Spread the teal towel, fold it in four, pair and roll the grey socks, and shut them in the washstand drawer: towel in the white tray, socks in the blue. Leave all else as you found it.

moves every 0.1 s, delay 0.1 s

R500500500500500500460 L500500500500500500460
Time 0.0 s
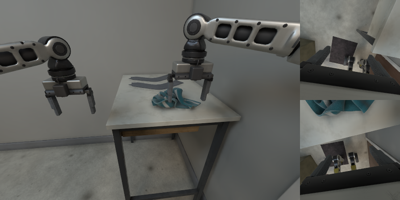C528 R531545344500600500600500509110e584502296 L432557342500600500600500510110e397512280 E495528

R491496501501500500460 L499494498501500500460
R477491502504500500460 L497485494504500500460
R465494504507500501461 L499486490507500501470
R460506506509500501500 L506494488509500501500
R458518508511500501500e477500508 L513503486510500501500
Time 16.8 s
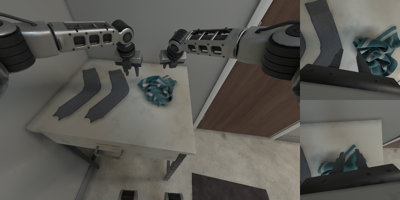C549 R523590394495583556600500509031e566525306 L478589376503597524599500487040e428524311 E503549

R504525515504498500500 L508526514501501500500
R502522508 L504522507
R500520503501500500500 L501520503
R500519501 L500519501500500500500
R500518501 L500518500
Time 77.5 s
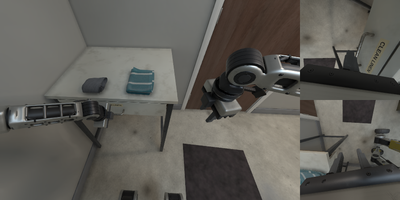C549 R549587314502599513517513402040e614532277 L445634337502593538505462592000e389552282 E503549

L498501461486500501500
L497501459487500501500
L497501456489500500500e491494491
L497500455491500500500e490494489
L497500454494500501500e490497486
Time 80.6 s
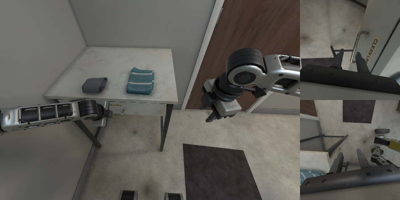C549 R549587314502599513517513402040e614532277 L446631343502589546505454588035e390554281 E503549

L500518517501500500500
L501517511
L501510505
L500503502
hold
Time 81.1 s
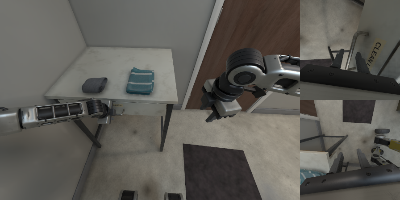C549 R549587314502599513517513402040e614532277 L446638349503588547505453588035e394557283 E503549

hold
L500500499500500500465
hold
L500500498
L499501495499500500500
L499501485496500500500
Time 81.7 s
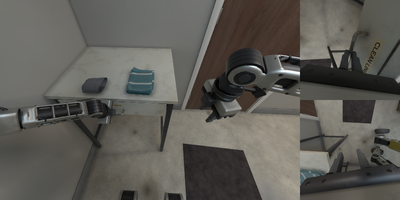C549 R549587314502599513517513402040e614532277 L446637349503588547504453588010e393557283 E503549

L498501473491500501500
L498502462487501501500
L497502458485501501500e492491496
L497502455485501502500e492491496
L497502452485501502500e492494494
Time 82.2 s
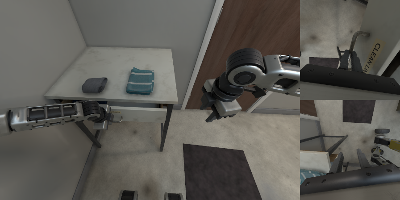C549 R549587314502599513517513402040e614532277 L445638335503595532504468595010e390555281 E503549

L497502449487501502500e491497490
L497502447489501502500e490497488
L496503446491501502500e489497486
L496503445493501501500e489497484
L496503445494501501500
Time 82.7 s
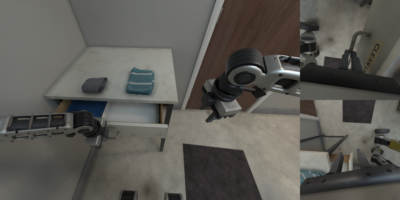C549 R549587314502599513517513402040e614532277 L444637311501599517505483598010e385552275 E503549

L496503445494501501500
L497503447494501501500
L497503449494501501500
L497503454
L497503461496501501500
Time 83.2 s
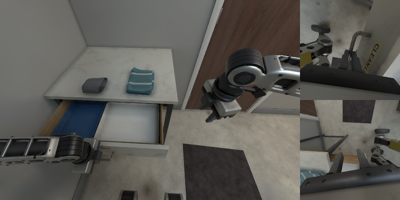C549 R549587314502599513517513402040e614532277 L443637287501599512505488599010e379551266 E503549

L498503474
hold
hold
L499503493
R497500502500500500526 L499503493497501501528
R484502512500501501500 L499502493
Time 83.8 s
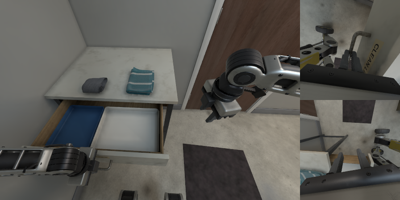C549 R549587314502599513517513402040e614532277 L442637280501599511505489599010e378551262 E503549

R471504523500503503500 L499500494
R464505529500503504500 L500491500497501500500
R463506530501503504500 L500482501496500500500
R463506530501503503500 L500471501493500500500
R463505530501503503500 L500461502490500501500e495481506
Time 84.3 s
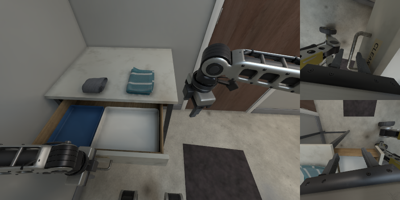C549 R535589325498599513512514402066e602535289 L442634279500600506505494600038e377549262 E503549

R463505530501503504500 L498456505489500501500e497479507
R463505530501503504500 L495457509490500501500
R463505529501503504500 L490464518494500500500
R463505529501503504500e463501515 L485471528
R464506530501503504500 L480477536501500500500
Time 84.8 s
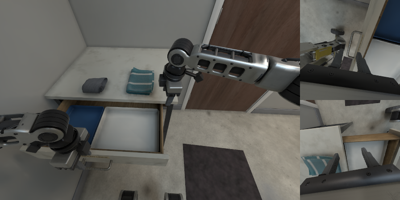C549 R515592342493599514506515401066e583538300 L440613284500600490506510599038e375539264 E503549

R464505531501503504500 L477481541503500500500
R463505530501503504500 L475483543504500500500
R463505530501503503500 L475484543504500500500
R466506529501503503500 L476484543504500500500
R469507526501502503500 L477484544505500500500
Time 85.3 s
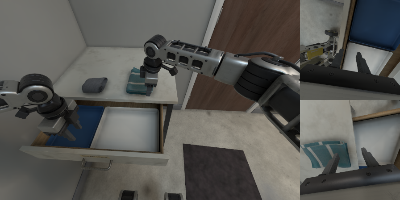C549 R495595358487598515499515401066e559539305 L428601305500600495506505600038e374534262 E503549

R477509519501502503500 L479485545505499500500
R485512513 L480487546504498500500
R494514508 L482490547503497500500e509499521
R498516503 L483492548503497500500
R500517501 L483492549503497501500
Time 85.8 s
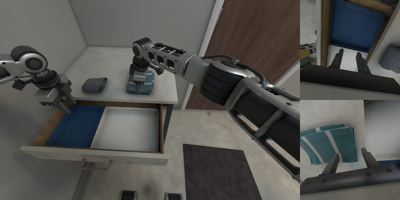C549 R484600367484597516495515401066e540541304 L416594330501600501503499600038e376533269 E503549

R500517500 L484492549503497501500
R500517500 L484492548503497500500
R501515500 L485493545503497500500
R500509500 L490496528
L497499510
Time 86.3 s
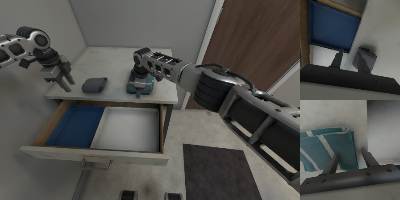C549 R484609367484597516495516401066e537545302 L407590356501600506497494600038e385534283 E503549

hold
hold
hold
hold
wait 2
R500503500500500501460 L499501501
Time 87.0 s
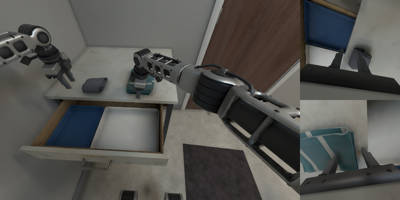C549 R484610367484597517496516401066e536545302 L407589358500600507497493600038e387534285 E503549

R499503501500500501460
R499503500499500500460
R499503498499500500490
R499505499499500500493
R499502500499500500491
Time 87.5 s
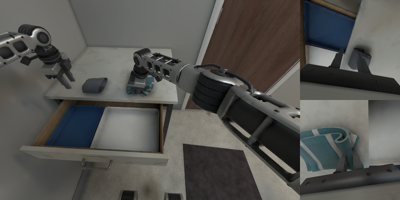C549 R483609368483597517495517402017e536545302 L406589358500600507497493600038e387534285 E503549

R499488499501497500494
R500476499504495500494e523489508
R502479499504496500495
R501491499
L500500500
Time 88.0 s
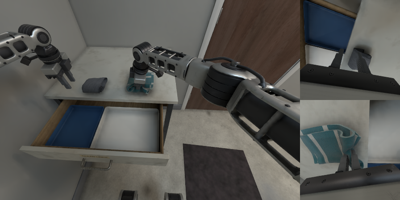C549 R483602367483596521500521402008e542541304 L406589358500600507497493600038e387534285 E503549

hold
hold
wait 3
R499500501
R499500502
hold
